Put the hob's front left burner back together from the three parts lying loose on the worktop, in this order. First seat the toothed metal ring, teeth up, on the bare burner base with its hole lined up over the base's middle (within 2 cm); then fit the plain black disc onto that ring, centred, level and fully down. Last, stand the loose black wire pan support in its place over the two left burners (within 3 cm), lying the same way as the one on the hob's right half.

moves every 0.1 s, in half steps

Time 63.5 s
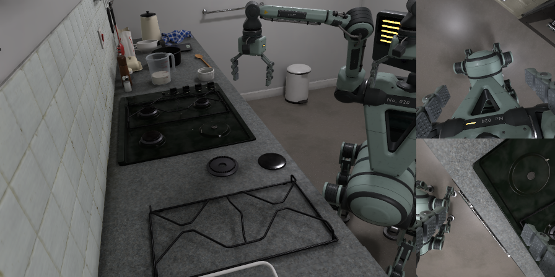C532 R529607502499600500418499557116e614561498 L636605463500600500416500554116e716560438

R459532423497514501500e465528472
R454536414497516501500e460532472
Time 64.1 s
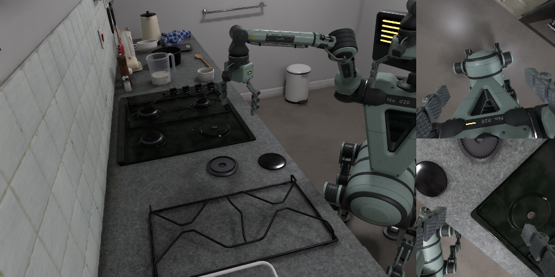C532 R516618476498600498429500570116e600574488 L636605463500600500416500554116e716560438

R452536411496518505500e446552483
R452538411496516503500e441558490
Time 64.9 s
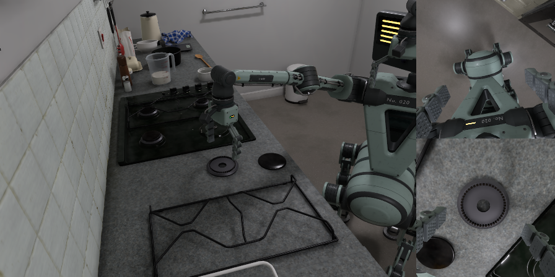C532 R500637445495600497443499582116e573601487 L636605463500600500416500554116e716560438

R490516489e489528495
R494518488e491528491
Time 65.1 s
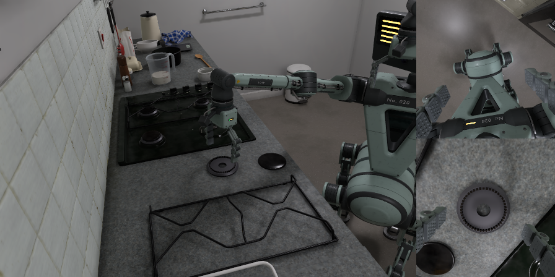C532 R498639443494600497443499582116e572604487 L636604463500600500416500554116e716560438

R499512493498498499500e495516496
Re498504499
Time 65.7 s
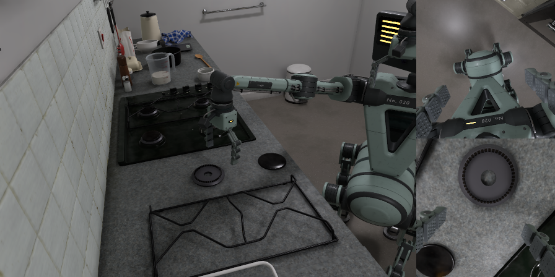C532 R498640443494600496443500582116e572606486 L636605463500600500416500554116e716560438

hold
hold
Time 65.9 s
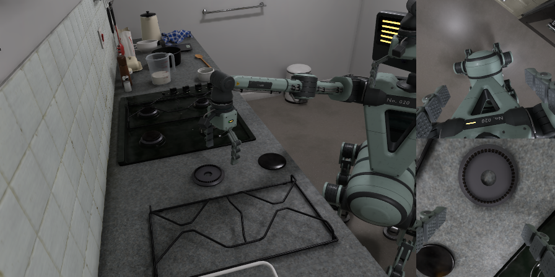C532 R498640443494600496443500582116e572606486 L636605463500600500416500554116e716560438

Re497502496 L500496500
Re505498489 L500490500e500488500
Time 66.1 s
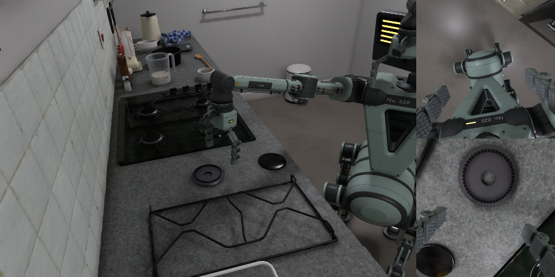C532 R498640443494600496443500582116e572606486 L636604463500600500416500554116e716560438

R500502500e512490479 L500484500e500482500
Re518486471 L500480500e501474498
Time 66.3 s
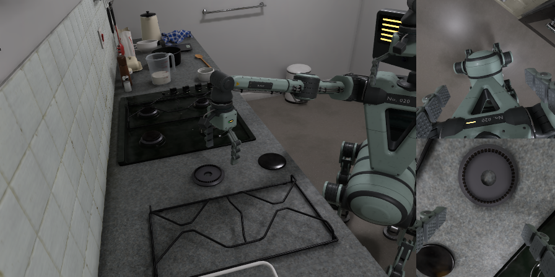C532 R498640443494600496443500582116e573606484 L636602463500600500416500554116e716558439

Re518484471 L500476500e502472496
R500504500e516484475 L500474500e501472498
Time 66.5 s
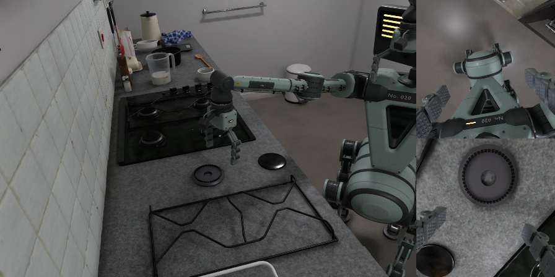C532 R498640443494600496443500582116e575604481 L636600463500600500416500554116e716555438

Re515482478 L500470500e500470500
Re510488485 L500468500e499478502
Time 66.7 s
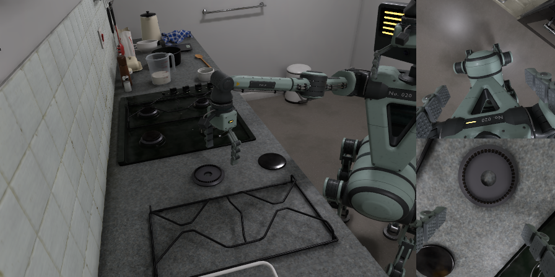C532 R498641443494600495443500582116e577602479 L636596463500600500416500554116e716552439

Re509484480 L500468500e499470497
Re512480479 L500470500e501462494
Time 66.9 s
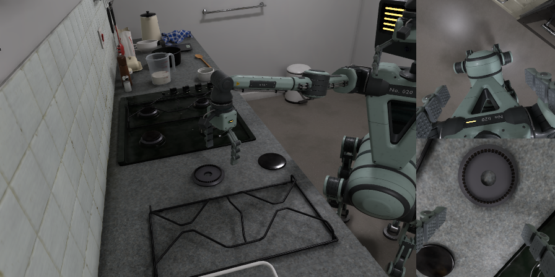C532 R498640443494600496443500582116e578600477 L636592463500600500416500554116e716549439

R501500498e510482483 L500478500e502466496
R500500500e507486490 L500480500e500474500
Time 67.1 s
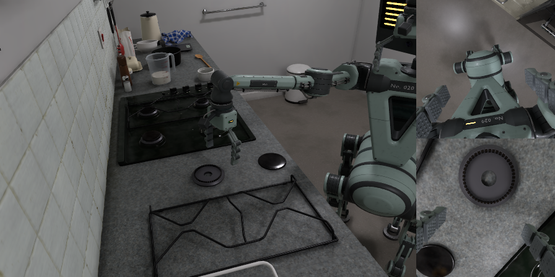C532 R498640443494600496443500582116e579598475 L636590463500600500416500554116e716545438

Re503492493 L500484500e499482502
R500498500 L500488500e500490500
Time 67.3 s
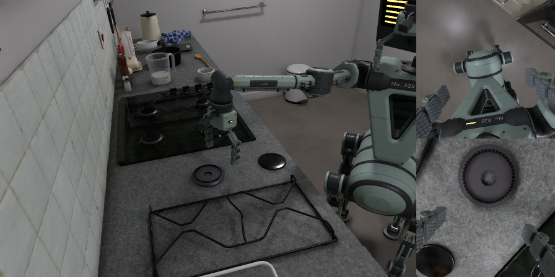C532 R498641443494600496443500582116e580597474 L636588463500600500416500554116e716543438

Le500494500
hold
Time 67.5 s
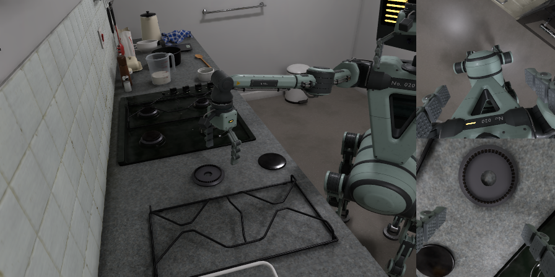C532 R498640443494600496443500582116e580597474 L636588463500600500416500554116e716543438

hold
R489502490498496504500
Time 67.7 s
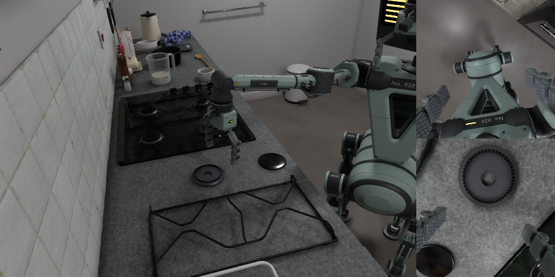C532 R498640443494600496443500582116e580597474 L636588463500600500416500554116e716543438

R476504480494494508500
R468506474490492511500
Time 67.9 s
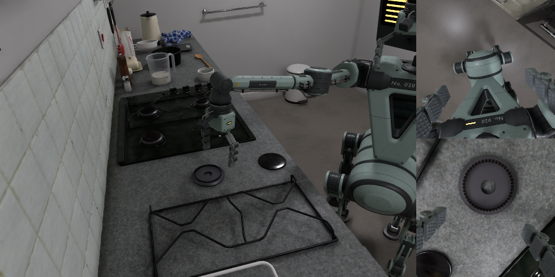C532 R495641440490599493440500580116e579597475 L636588463500600500416500554116e716543438

R465506470490490513500
R471504473491490514500
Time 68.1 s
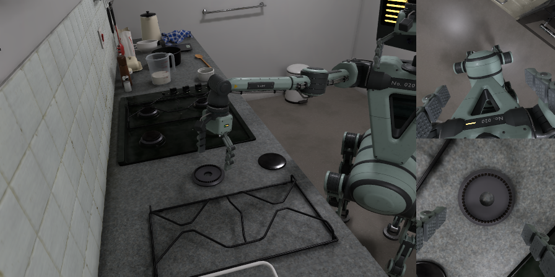C532 R491642437486598489437500578116e576598477 L636588463500600500416500554116e716543438

R479502479493494510500
R488500488495498506500
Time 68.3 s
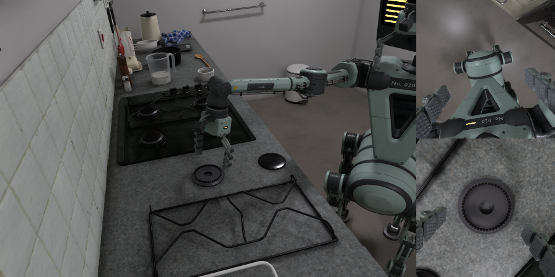C532 R490642435483598487436500577116e576599477 L636588463500600500416500554116e716543438

hold
hold
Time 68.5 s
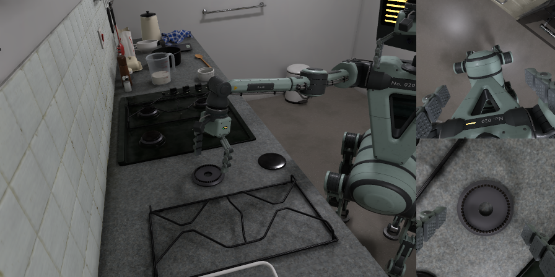C532 R489642434483597486436500577116e576599477 L636588463500600500416500554116e716543438

hold
R496498498497494501500
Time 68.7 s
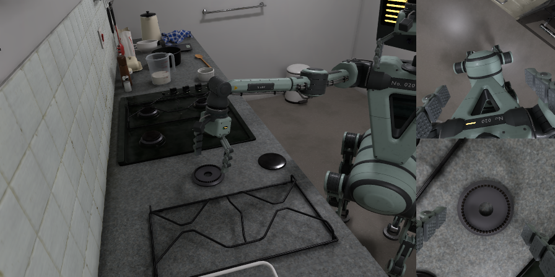C532 R489642434483597485435500576116e576599477 L636588463500600500416500554116e716543438

R492500494496488505500
R492500494496488505500
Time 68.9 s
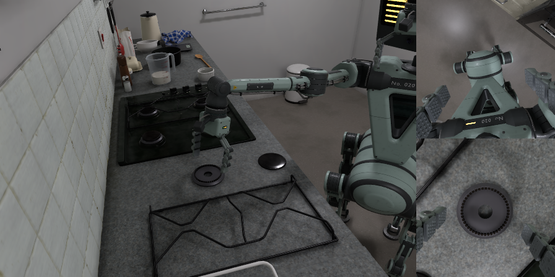C532 R488642434482597483432500574116e576599477 L636588463500600500416500554116e716543438

R494500495496490505500
hold
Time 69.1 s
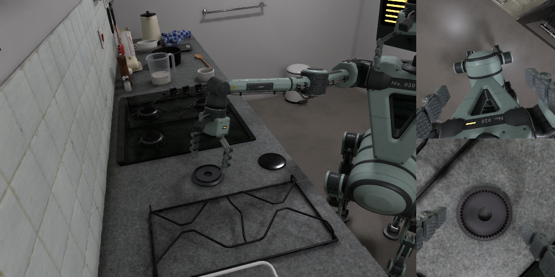C532 R487642433481596481429500570116e577599476 L636588463500600500416500554116e716543438

R499498497499498502500
hold
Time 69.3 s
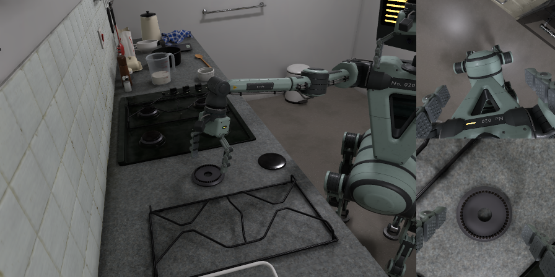C532 R487642433481596480429500570116e577599476 L636588463500600500416500554116e716543438

R500500500
hold
R500502500
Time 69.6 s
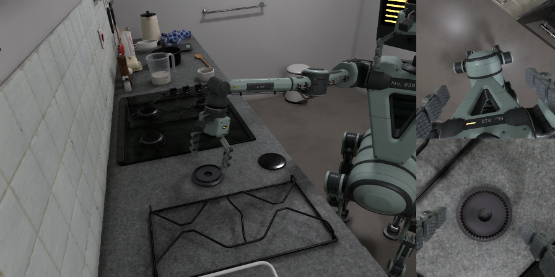C532 R487642433480596480429500570116e577599476 L636588463500600500416500554116e716543438

R499514497
R495526496
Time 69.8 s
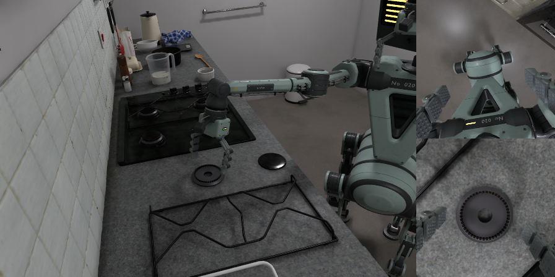C532 R487644433480596480429500570116e577599476 L636588463500600500416500554116e716543438

R494530495
R495526496
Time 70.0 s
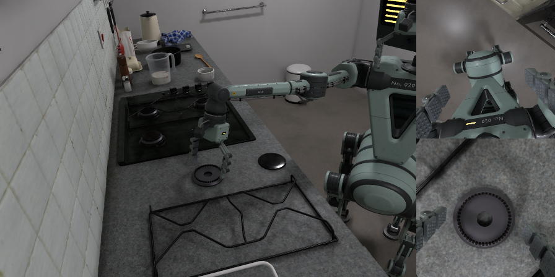C532 R487646432480596481429500570116e576601476 L636588463500600500416500554116e716543438

R497522496
R495520496
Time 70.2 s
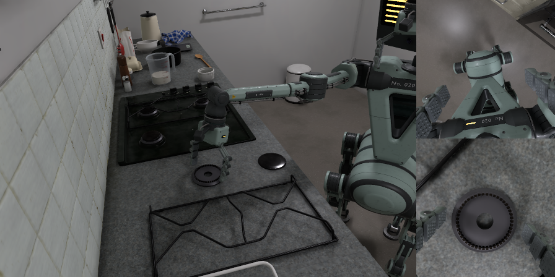C532 R486649432480596481429500570116e576602476 L636588463500600500416500554116e716543438

R496514498
R498506499
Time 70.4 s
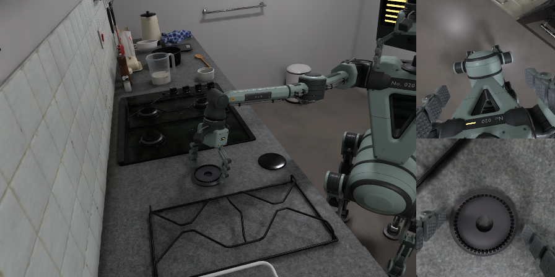C532 R486651432480596481429500570116e576603476 L636588463500600500416500554116e716543438

hold
R500500500500500500470
hold
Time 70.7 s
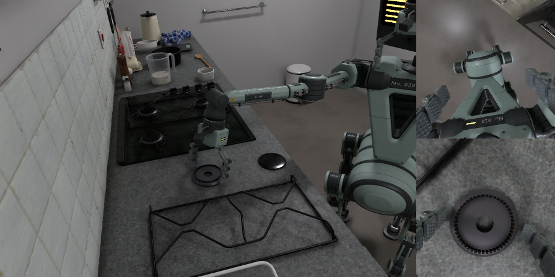C532 R486651431480596481429500570116e576603476 L636588463500600500416500554116e716543438

R500500500
hold
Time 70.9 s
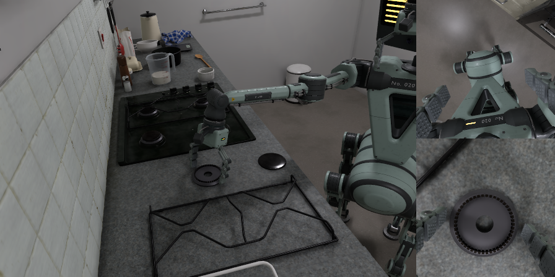C532 R486651431480596481429500570112e576603476 L636588463500600500416500554116e716543438

hold
hold
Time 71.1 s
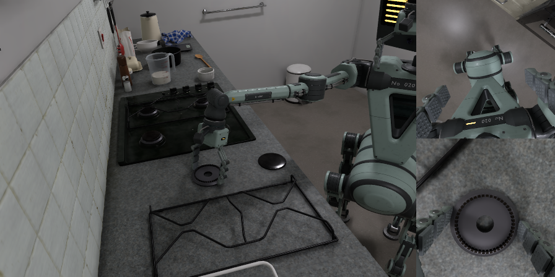C532 R486651431481596480429500570102e576603476 L636588463500600500416500554116e716543438

hold
hold
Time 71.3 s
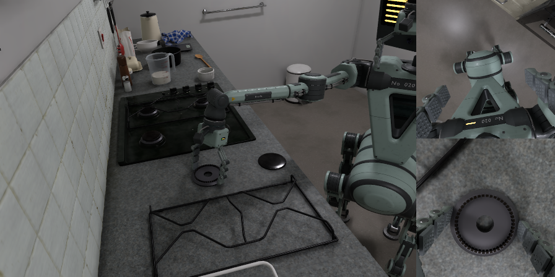C532 R486650431481596480429500570102e575603476 L636588463500600500416500554116e716543438

hold
hold
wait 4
